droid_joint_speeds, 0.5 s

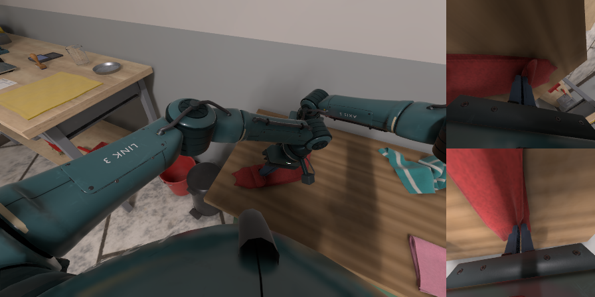R joints 88 25 -111 62 -101 57 -120, 654 -214 827, 36 -10 -93, 25 97 -1, 5. L joints 82 -20 -107 51 83 -97 88, 449 -78 825, 4 41 -91, -28 88 38, 2. Torso joints 364. Base. Camera 108 12 1291, 67 10 -73, 15 -99 0

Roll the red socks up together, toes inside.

[0.11, 0.02, 0.04, 0.06, 0.05, 0.13, 0.05, 0.61, 0.15, 0.14, 0.08, 0.26, 0.10, -0.03, 0.09, 0.69, 0.001, 0.000, 0.000, 0.000]
